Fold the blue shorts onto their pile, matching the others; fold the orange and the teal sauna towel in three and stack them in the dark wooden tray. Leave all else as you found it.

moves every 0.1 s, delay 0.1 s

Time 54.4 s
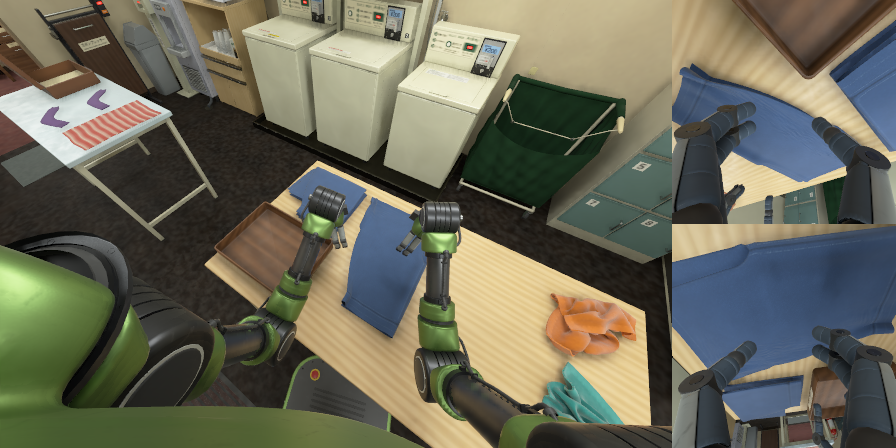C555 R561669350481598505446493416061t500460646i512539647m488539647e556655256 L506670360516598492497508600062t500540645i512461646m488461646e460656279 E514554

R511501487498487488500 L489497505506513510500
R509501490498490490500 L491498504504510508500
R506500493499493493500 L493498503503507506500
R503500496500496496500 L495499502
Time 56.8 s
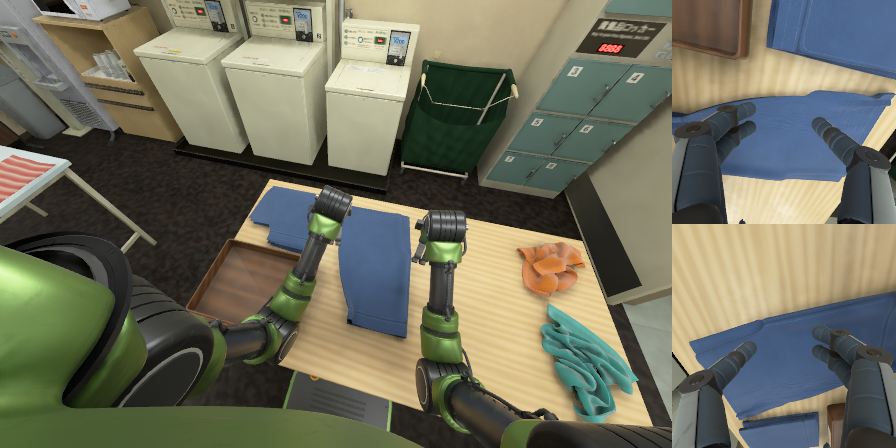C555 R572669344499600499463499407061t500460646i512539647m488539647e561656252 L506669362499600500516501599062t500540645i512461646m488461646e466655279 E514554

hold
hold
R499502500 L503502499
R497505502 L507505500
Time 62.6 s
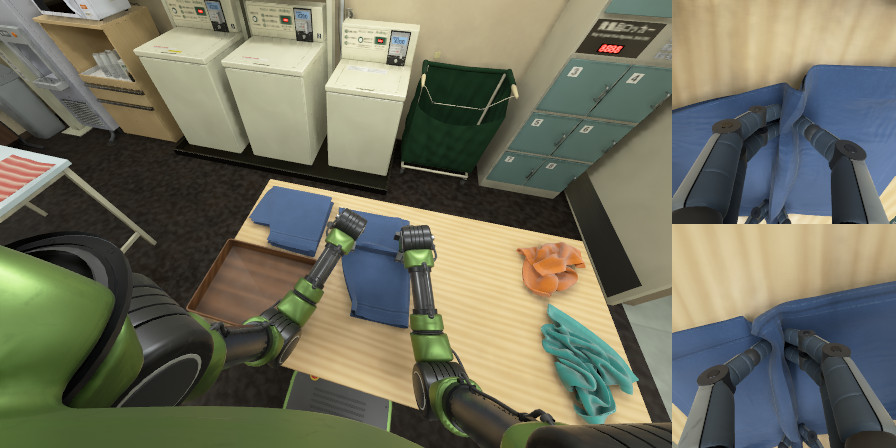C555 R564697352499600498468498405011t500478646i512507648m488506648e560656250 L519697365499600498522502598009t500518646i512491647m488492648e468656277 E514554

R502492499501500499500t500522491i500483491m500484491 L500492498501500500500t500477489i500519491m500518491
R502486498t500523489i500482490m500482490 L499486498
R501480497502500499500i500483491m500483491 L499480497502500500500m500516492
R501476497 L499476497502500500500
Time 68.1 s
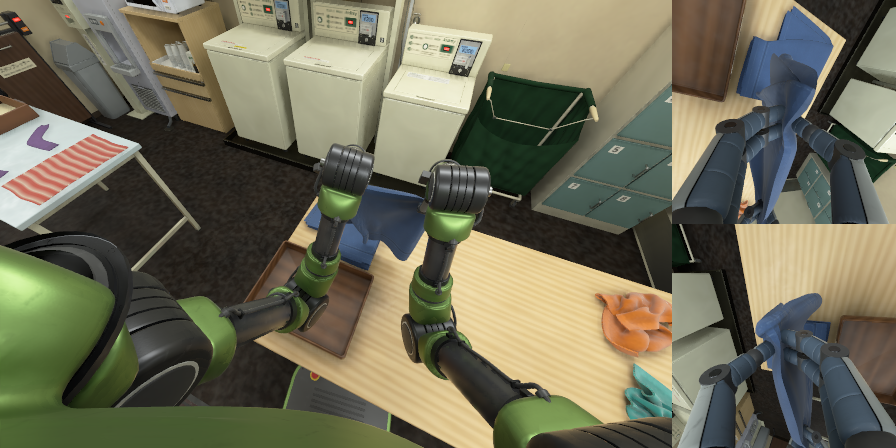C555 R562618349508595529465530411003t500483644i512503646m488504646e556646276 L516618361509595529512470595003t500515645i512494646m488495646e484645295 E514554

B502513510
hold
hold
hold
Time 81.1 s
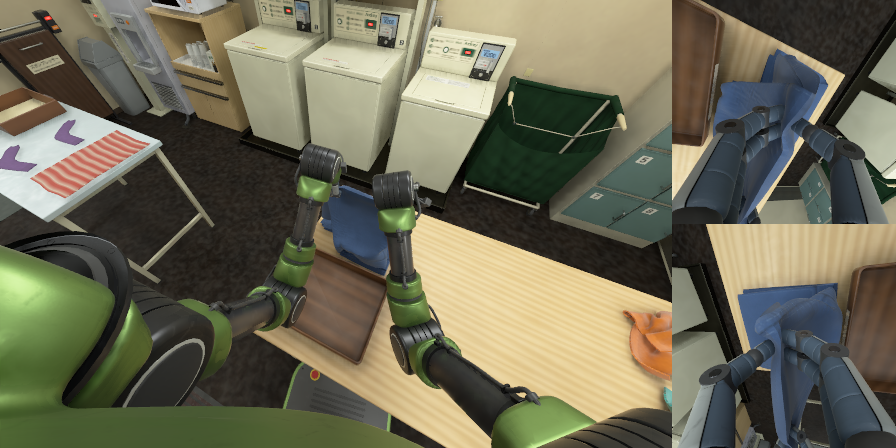C554 R546640361510597520456523413003t500483644i512503646m488504646e548648273 L504639384511597520517479596003t500514645i512494646m488495646e470648299 E514554

R492466479503500498500 L491466480503500499500
R492468478 L490468479503500499500
R491471477503500499500 L489471478503500499500
R491478476 L489477476
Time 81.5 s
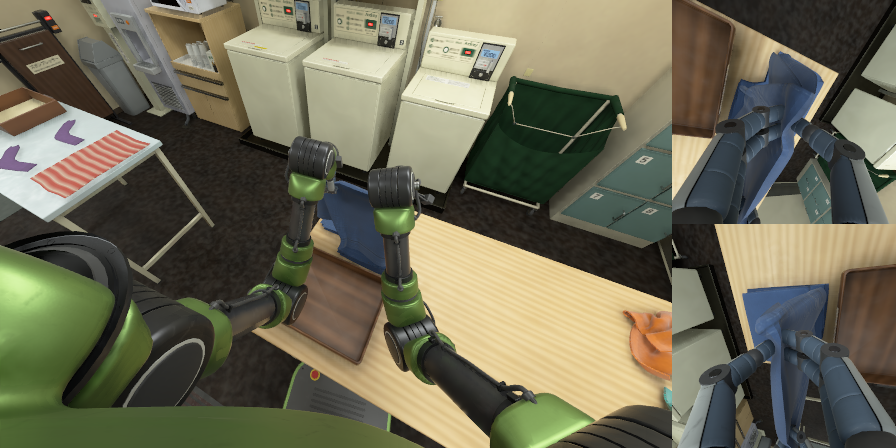C554 R543628355512596523456526414003t500483644i512503646m488504646e544646275 L501628378512596523516475595003t500514645i512494646m488495646e470647300 E514554

R490485474502500499500 L489484475502500499500
R488492471 L487492471
R486497467499500500500 L485496468499499500500
R485499465 L484499465498499501500
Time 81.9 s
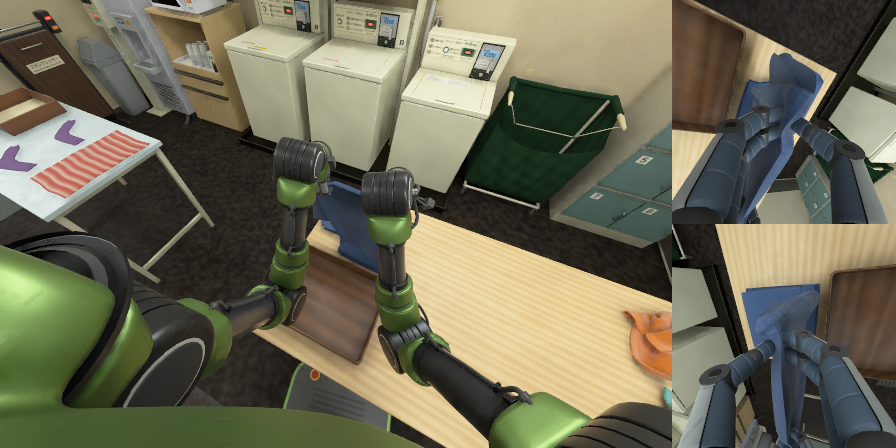C554 R539623347513596526457529415003t500483644i512503646m488504646e541646273 L497622369514596526516472595003t500515645i512494646m488495646e469648299 E514554

R485500465498500501500 L484500465
R487502468498500501500 L485502469498500502500
R490504473 L488503474
R493511480498500500500 L491510481498500501500
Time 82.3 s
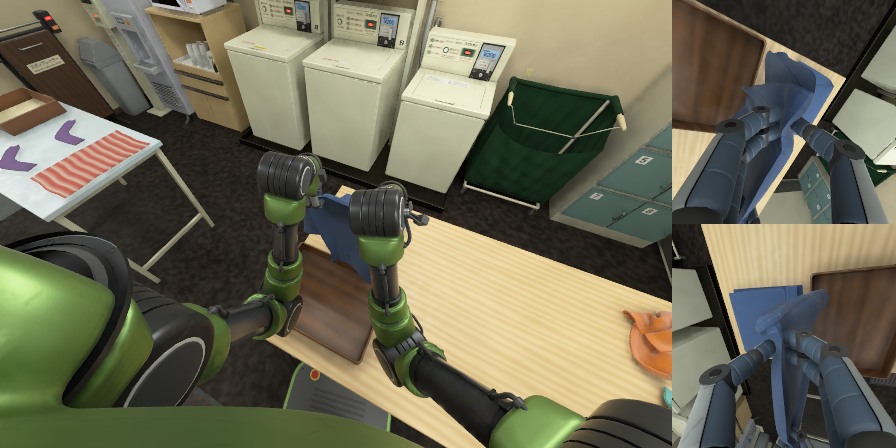C554 R533623336512596524456527414003t500483644i512503646m488504646e539648269 L491623358513596524516474595003t500515645i512494646m488495646e467651294 E514554

R496517486498501501500 L494516487
R498519491498500501500 L497519492498499501500
R499516494 L498516494
R501510496499500500500 L499510496
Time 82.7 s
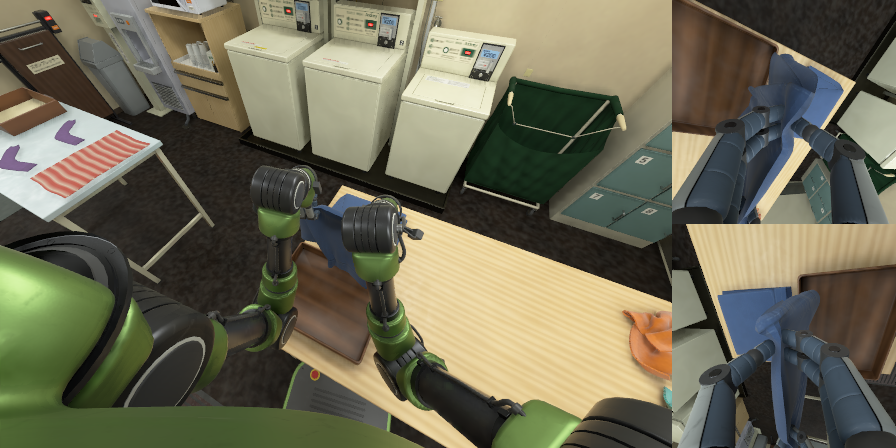C554 R531628331511597523456525414003t500483644i512503646m488504646e540651263 L489628353512597522516476596003t500514645i512494646m488494646e464654287 E514554

R501505497
hold
hold
hold
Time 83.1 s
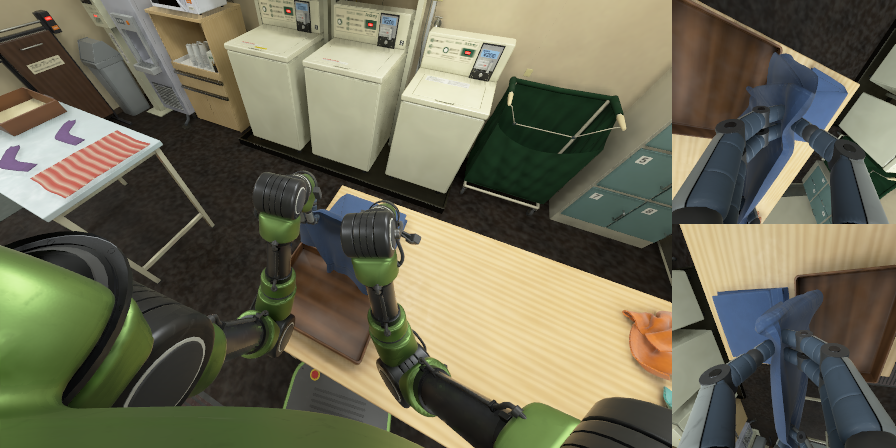C554 R530631330511597522456524414003t500483644i512503646m488504646e541652261 L488630353511597521516477596003t500514645i512494646m488494646e463655284 E514554

hold
hold
hold
hold
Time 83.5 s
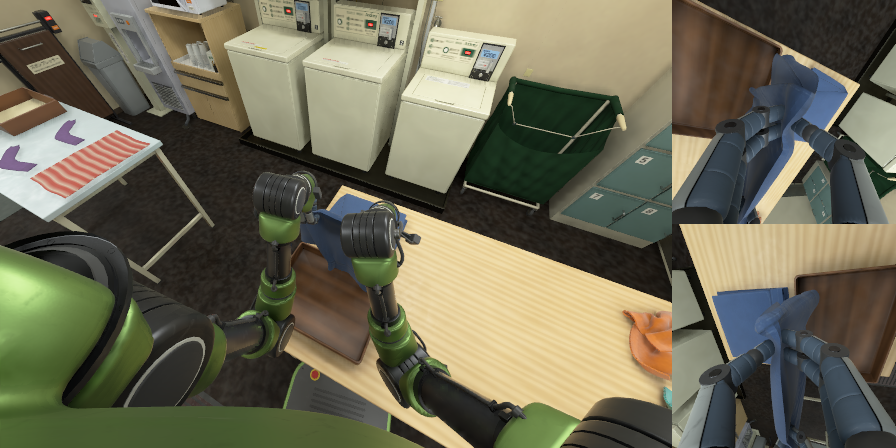C554 R530631330511597522456524414003t500483644i512503646m488504646e541652261 L488630353511597521516477596003t500514645i512494646m488495646e463655284 E514554

hold
hold
hold
hold
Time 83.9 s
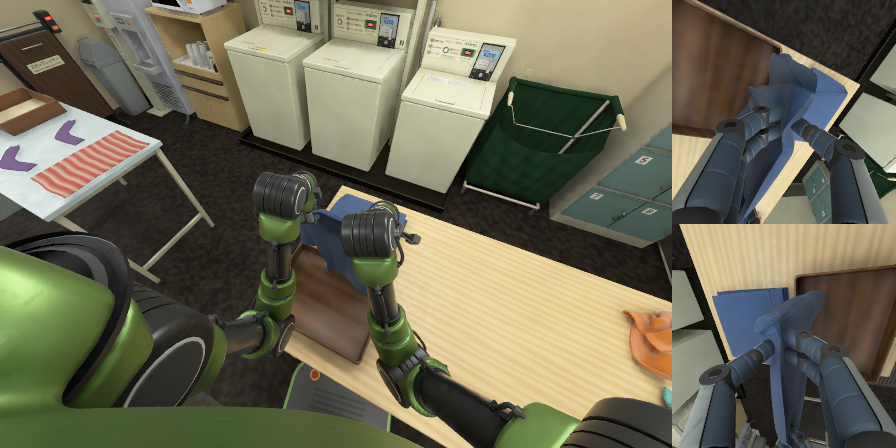C554 R530631330511597522456524414003t500483644i512503646m488504646e541652261 L488630353511597521516477596003t500514645i512494646m488494646e463655284 E514554

hold
hold
hold
hold
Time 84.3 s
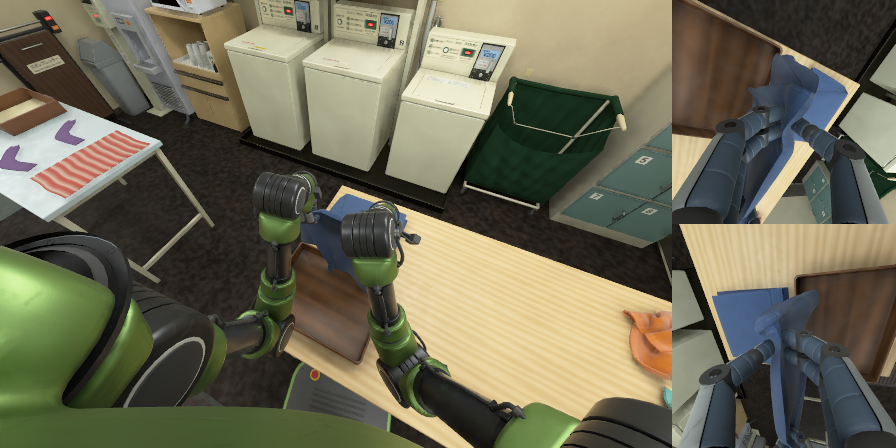C554 R530631330511597522456524414003t500483644i512503646m488504646e541652261 L488630353511597521516477596003t500514645i512494646m488494646e463655284 E514554

R503500502 L502500502
R505501505 L503501506
R507503510 L506503510
R509505513 L507505514
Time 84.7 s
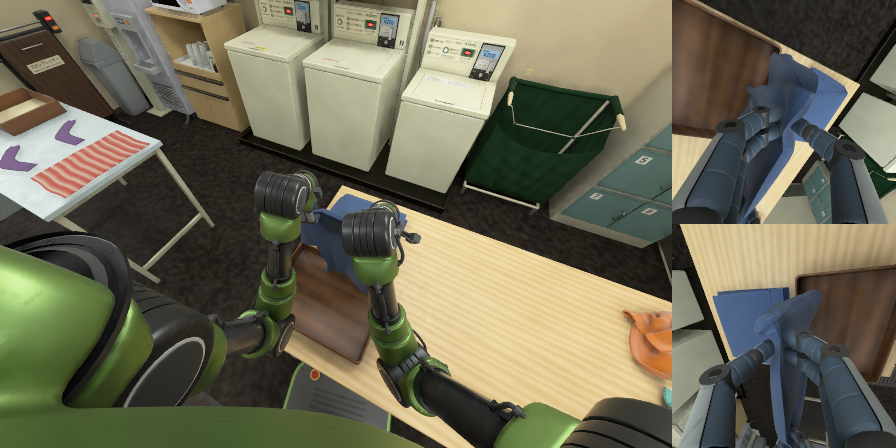C554 R531631331511597522456524414003t500483644i512503646m488504646e541652261 L489631354511597521516477596003t500514645i512494646m488495646e463655284 E514554

R511507517 L509507518
R512509519 L511508520
R513510521 L512509522
R513511521 L512510522
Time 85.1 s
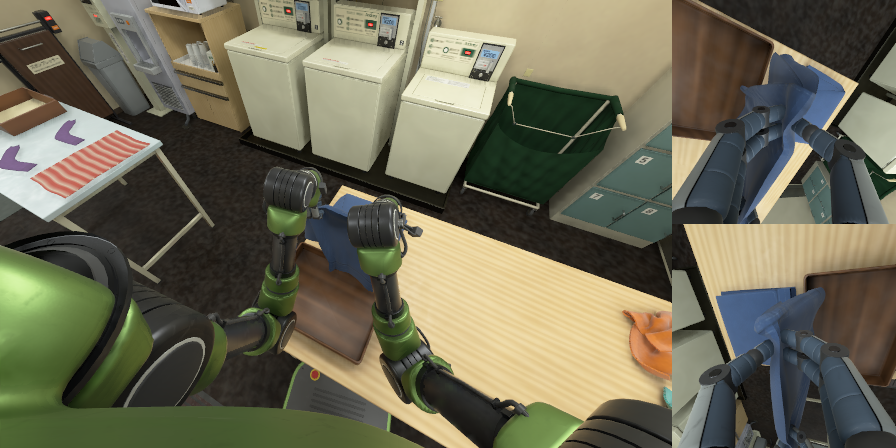C554 R534633337511597521456524413003t500483644i512503646m488504646e543652262 L492633359511597521516477596003t500514645i512494646m488494646e464654286 E514554

R513511521 L511511522
R513512521 L511512522
R513513521 L511512522
R512513521500500500500 L511513521500500500500
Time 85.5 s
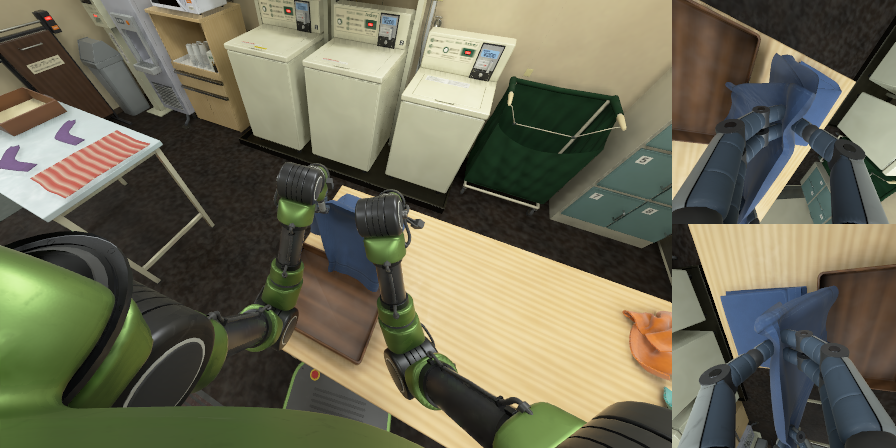C554 R538638345511597521456524413003t500483644i512503646m488504646e545652264 L496638367511597521516477596003t500514645i512494646m488494646e465653288 E514554

R512514520 L511513521
R512514520500500501500 L511514521
R512515520499500501500 L511514521500500500500
R512514520 L510514520500500501500
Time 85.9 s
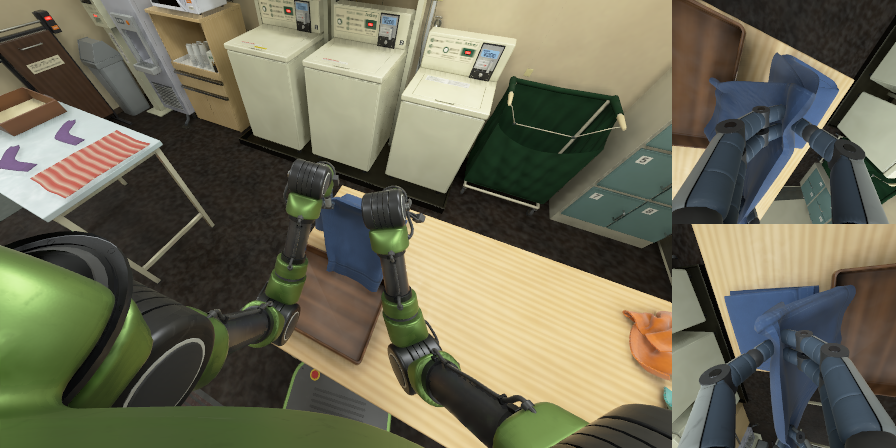C554 R541643352511597521456523413003t500483644i512503646m488504646e547651265 L500643375511597520516478596003t500514645i512494646m488494646e466653290 E514554

R512515520 L511513520
R512515520 L511513520500499501500
R512513518499500501500 L510512519499499500500
R510511516 L508511516
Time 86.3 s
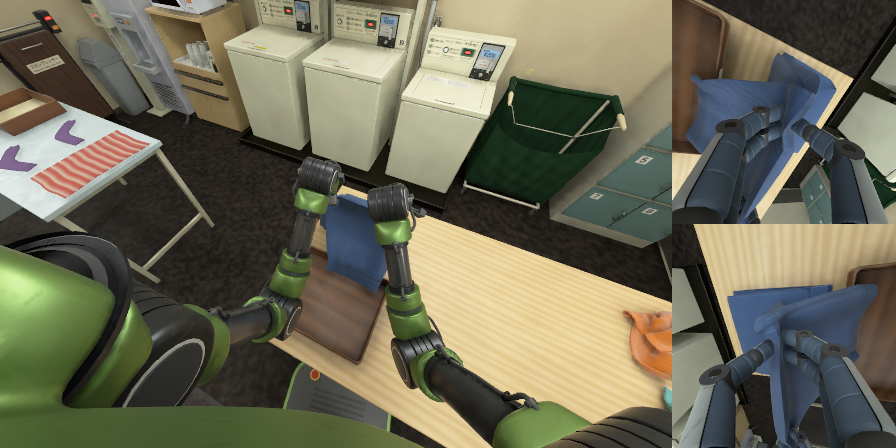C554 R545648360510598520456522413003t500483644i512503646m488504646e549651267 L503648382510598520517479596003t500514645i512494646m488494646e467651293 E514554

R508508512 L507508513500500500500
R506506508 L505506509
R504503504
R503501501
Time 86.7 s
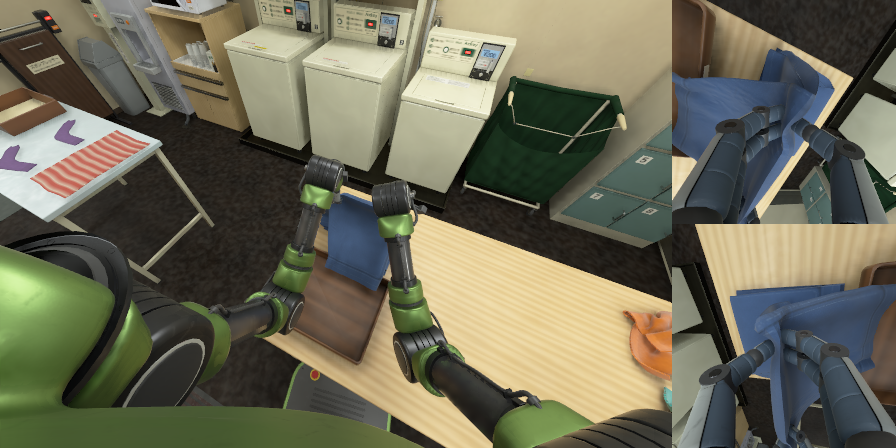C554 R548652365509598519456521413003t500483644i512503646m488504646e550650269 L506652387510598518517480597003t500514645i512494646m488494646e468650295 E514554

L501499500
hold
hold
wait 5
R503502501 L501501502
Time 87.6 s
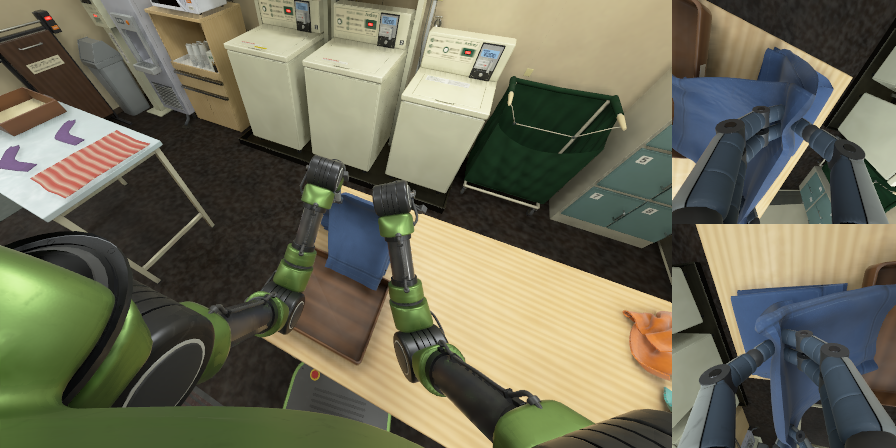C554 R548652365509598519456521413003t500483644i512503646m488504646e550650269 L506652388510598519517480597003t500514645i512494646m488494646e468650295 E514554

R504504504 L502504504
R506508508 L504507508499500501500
R508511511499501500500 L506510512
R510515514 L508514515
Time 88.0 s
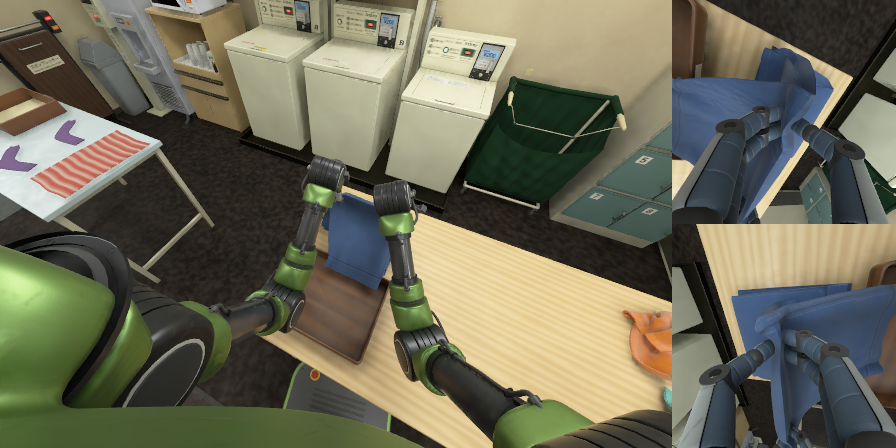C554 R549654367509598519456521413003t500483644i512503646m488504646e550650270 L507654390509598518517481597003t500514645i512494646m488494646e469650296 E514554

R511518516499500500500 L509518517
R511519517 L510519518
R511520518 L510519519500499500500
R511520518500500501500 L510519518
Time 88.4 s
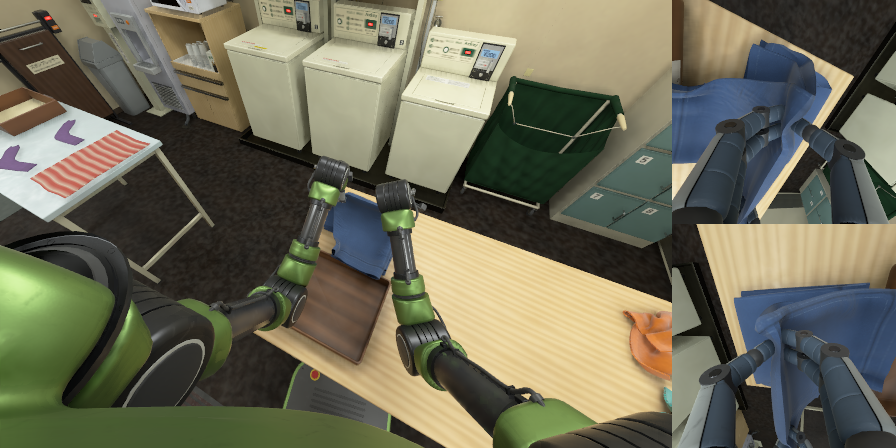C554 R552661373509598517456520413003t500483644i512503646m488504646e551649272 L510661396509598517517481597003t500514645i512494646m488494646e470648298 E514554

R511521518 L509520518
R511521517 L509520518
R511521517 L509521518
R511521517 L509521517
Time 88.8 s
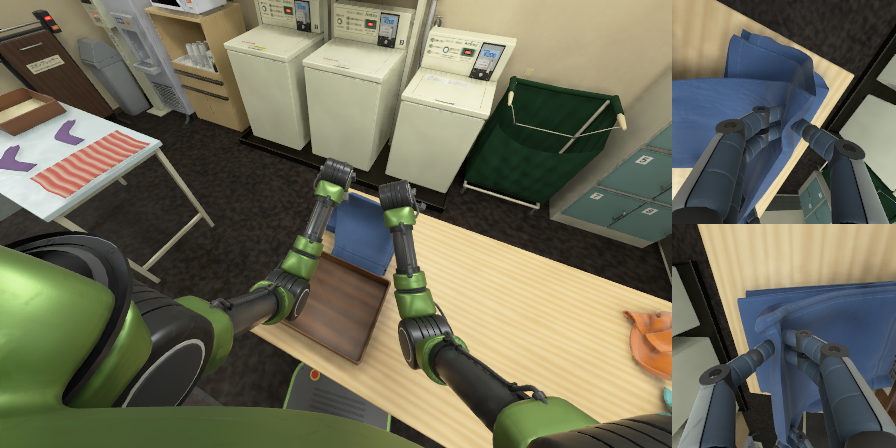C554 R555668380508598517456519412003t500483644i512503646m488504646e553647274 L514668402509598517516482597003t500514645i512494646m488494646e472646301 E514554

R511521517 L509521518
R511521516 L509521518
R511521516 L509521518
R511521517501500499500 L510520518501500500500
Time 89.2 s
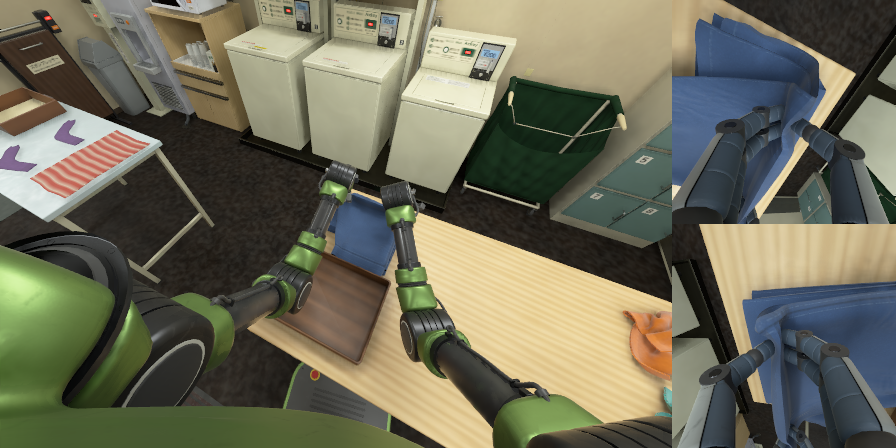C554 R559676386508598517456519412003t500483644i512503646m488504646e554646277 L517676409509598517516482597003t500514645i512494646m488494646e473644305 E514554

R511521517 L510520517
R510519515 L509518516502500500500
R509516513502501500500 L507516514
R508513510 L506512511
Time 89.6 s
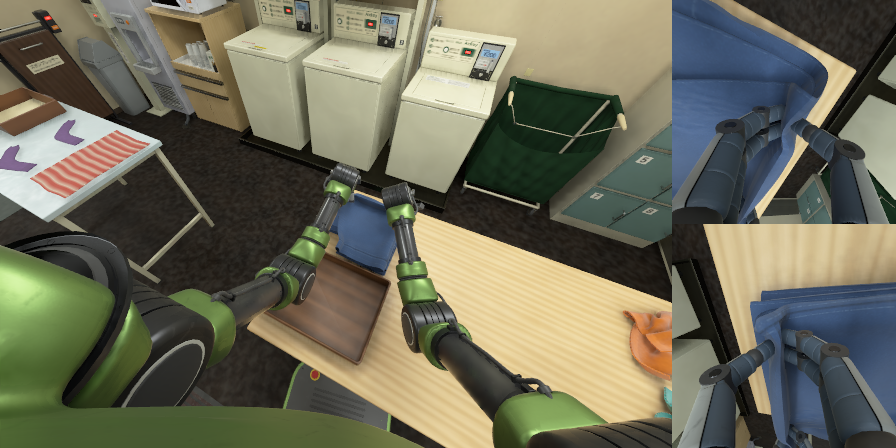C554 R562683392509598517456520412003t500483644i512503646m488504646e555644281 L520683415509598518517481597003t500514645i512494646m488494646e475641309 E514554

R506509507 L504508507
R505505504 L503504504
hold
hold
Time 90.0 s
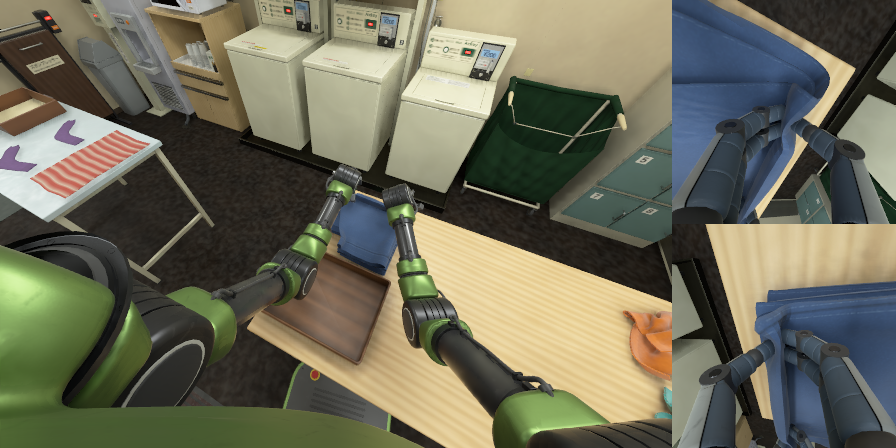C554 R563686395509598519455521413003t500483644i512503646m488504646e555642283 L521686418509598518517481597003t500514645i512494646m488494646e477639312 E514554

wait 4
R502501499i500484492m500484492 L501500500t500480490i500517492
R503501499t500511495i500495496m500495496 L501501500t500489494i500506496m500505496
R503501500t500494500i500516500m500516500 L501501501t500507499i500486500m500485500
R504501502t500482501i500524500m500525500 L502501502t500521501i500479501m500479501
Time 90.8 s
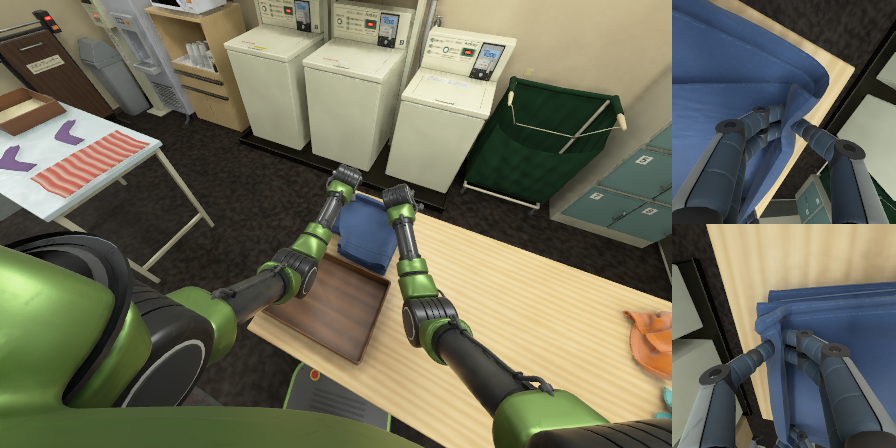C554 R563686396509598519455521413004t500483644i512505646m488505646e555642283 L521686418509598518516480597004t500514644i512494646m488493646e477638312 E514554

R504501503t500478502i500531501m500531501 L503500503t500524502i500471501m500472501
R503500504500500500500t500481501 L503499504t500519501i500476500
R503499504t500492500m500517500 L503498504t500507500i500480499m500485500
R503499504t500499500i500508500m500512500 L503499504500500499500i500485499m500491500
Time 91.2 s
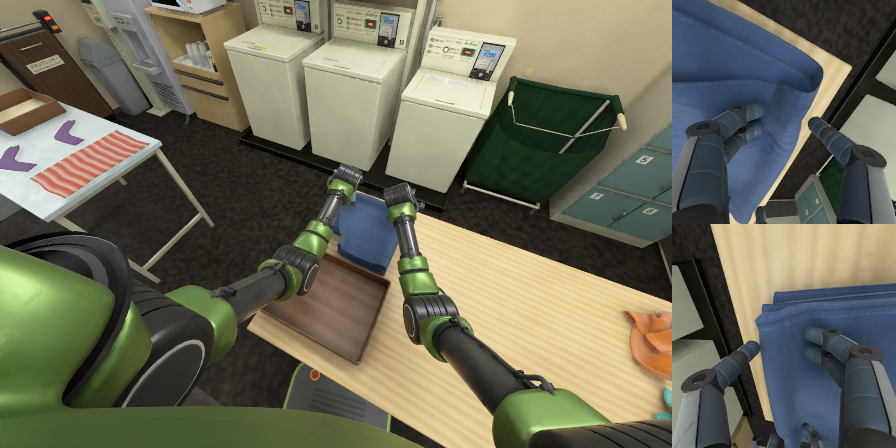C554 R565687397509598519455521413052t500462645i512532647m488531646e556641284 L522686420509598518516480597052t500537645i512469646m488468647e477637313 E514554

R503500504i500506499m500510499 L503499504501500499500m500493499
R503500504501500499500i500505500m500508500 L503500504i500493500m500495500
R503500504t500501500i500503500 L503500504502500499500m500497500
R503500505502500499500i500501500 L504499505502500499500i500498501m500499500
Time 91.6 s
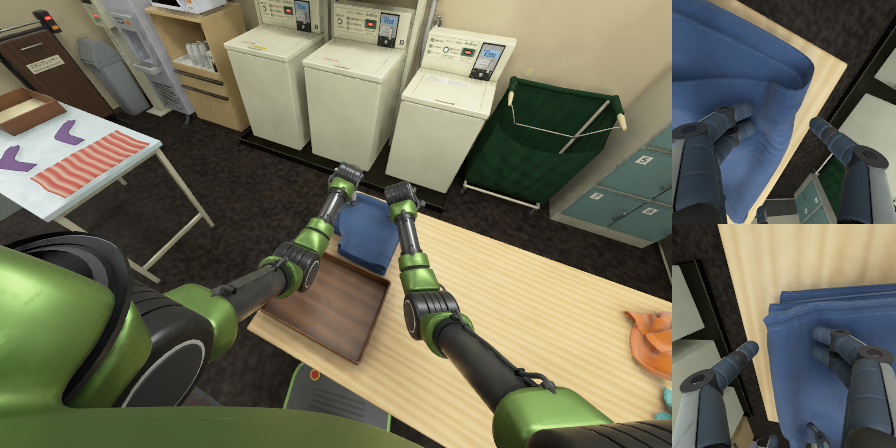C554 R566686399510598519455521413059t500463645i512539646m488539646e556640286 L523686422510598519516480597060t500537645i512459645m488461646e478636315 E514554

R503500505502500499500i500499500m500502501 L504500505502500499500i500500501m500501500
R503500506503500499500i500498500m500500501 L504500506502500499500i500502501m500502500
R503501506i500497500m500498501 L504501506502500499500i500504501m500503500
R503501506502500499500i500497500m500496501 L503501506503500499500i500506501m500504500
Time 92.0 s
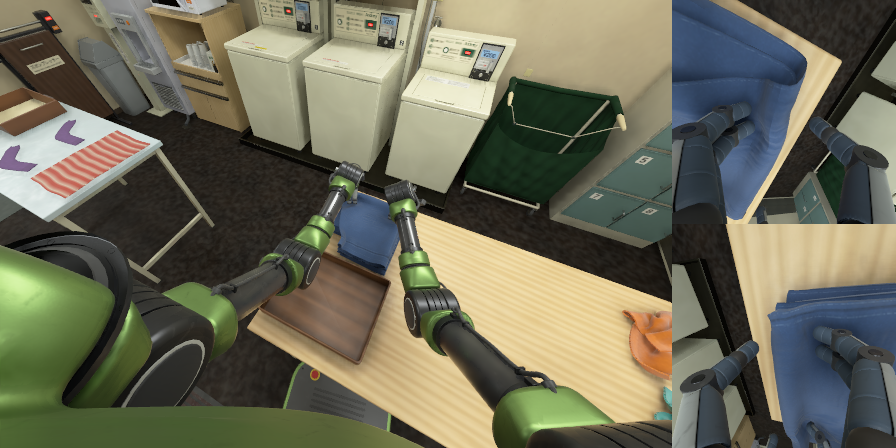C554 R567686401511597521455523414061t500463645i512539646m488543646e556639288 L524686424511597521517478596061t500537645i512457646m488460646e479634317 E514554

R504501506502500499500i500496500m500494501 L503501506i500507501m500504501
R504501506503500498500m500492500 L503501506503500499500i500508501m500504501
R504502505i500497500m500491500 L503501505i500508501
R503502504m500491500 L503501504502500499500m500503500
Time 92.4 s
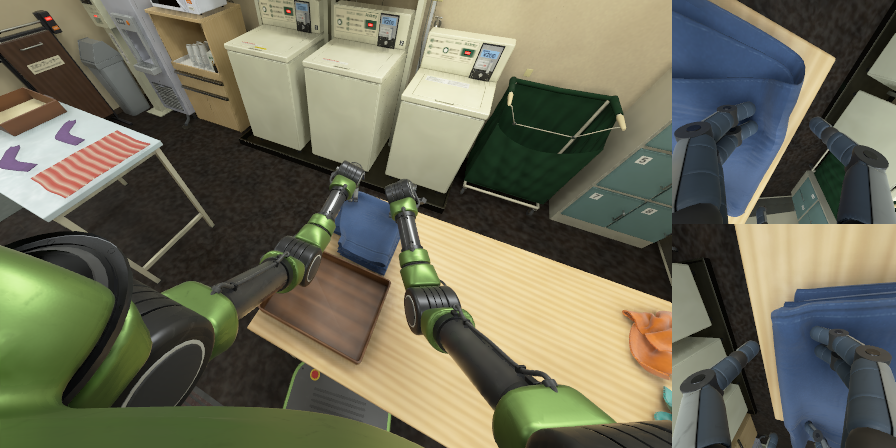C554 R568686403512597523456525414058t500463645i512536646m488541647e556638289 L525686426511597523516476596057t500537645i512462647m488464647e480633318 E514554

R503501503502500499500m500493500 L503501503502500499500i500506500
R502500503i500498501m500496501 L502501503
hold
L501500500501500499500
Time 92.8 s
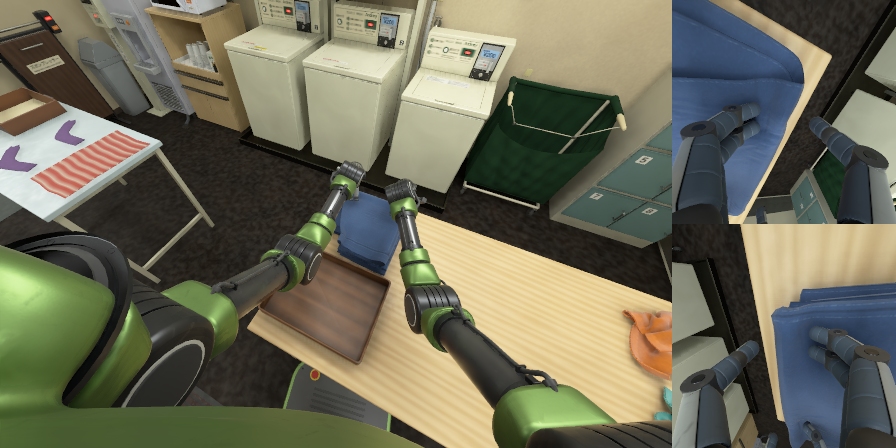C554 R568686404512596524456527414055t500463645i512536647m488534647e556638289 L526686427512596524516475595054t500537645i512466647m488466647e480632319 E514554

R501501500 Li500501500
Rm500498500 Lm500499500
Li500500501
Ri500499499m500499499 Li500499500
Lm500499500
Li500499500m500499500
Rm500500501 Li500499500m500498500
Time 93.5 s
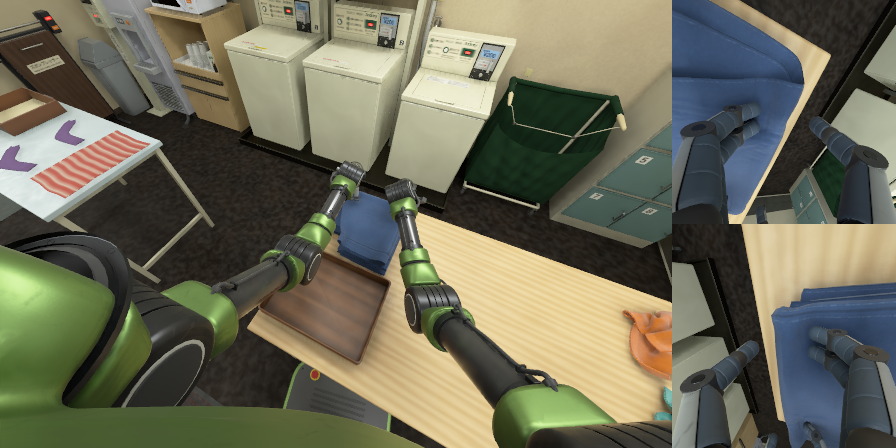C554 R568686405512596524456527414054t500463645i512535646m488534646e557638289 L526686427512596524516474595054t500537645i512466647m488465647e480632318 E514554

R500501498 L499500498i500498500
R500501496 L499500496
R499501495m500501500 L498501495
R499501495 L498501495
R499501494 L498500494i500497501
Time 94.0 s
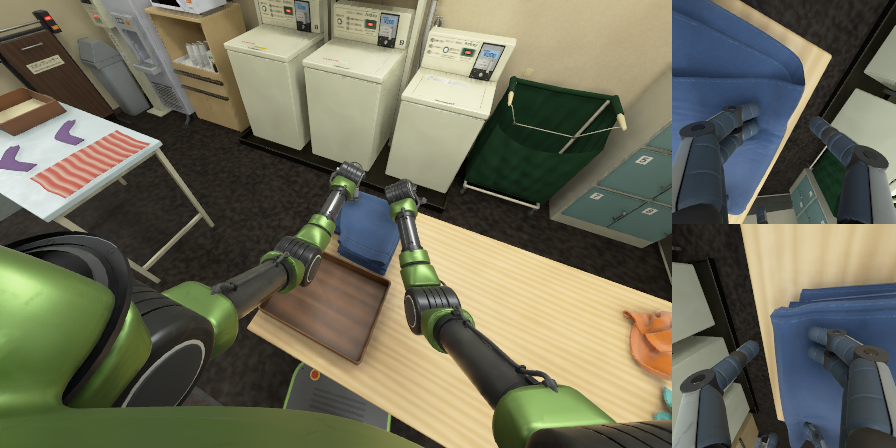C554 R568686404512596524456527414053t500463645i512534646m488533647e556638288 L526686426513596524516474595054t500537645i512467646m488465647e479633317 E514554

R499501493i500501501m500504500 L498500494i500496501m500498500
R498501493i500502501 L498500493i500495501
R498501494i500503501m500505501 L498501493i500494501
R498501494m500506501 L498501494
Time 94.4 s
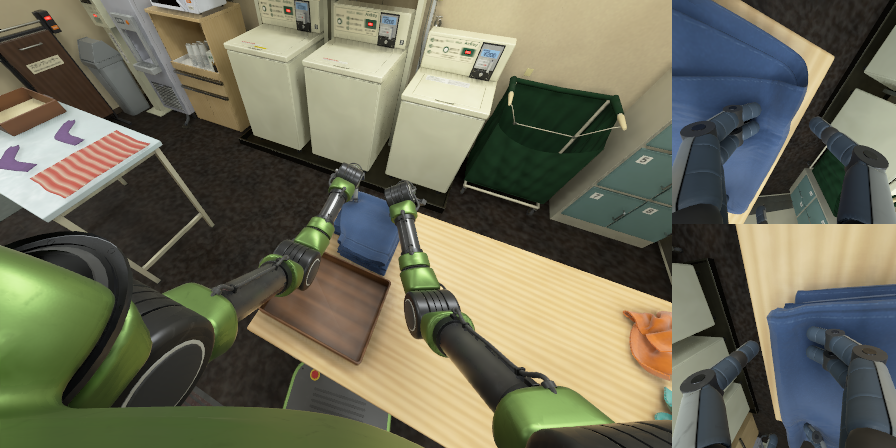C554 R568686402512596525456527414052t500463645i512533646m488532646e556640287 L525686425513596525516474595054t500537645i512467646m488465647e478635316 E514554

R498501494i500504501m500507501 L498501494
Li500493501
R499501496i500505500m500507501
Rm500507501 Li500492501m500497500
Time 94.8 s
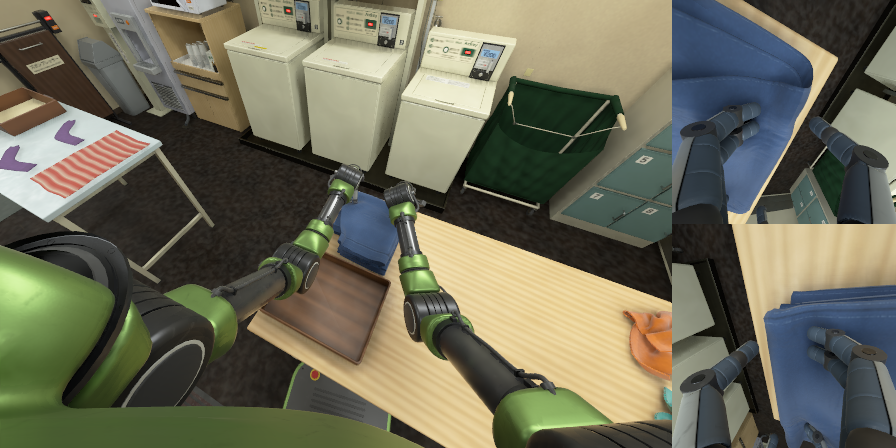C554 R567686401513596525456528415053t500463645i512534647m488533646e556641285 L525686424513596525516474595054t500537645i512467646m488465646e478636314 E514554

Ri500505500m500507501
Rm500507501 Li500492501
Rm500507501
Rm500508501 Li500491500
hold
R500501498 L499500498
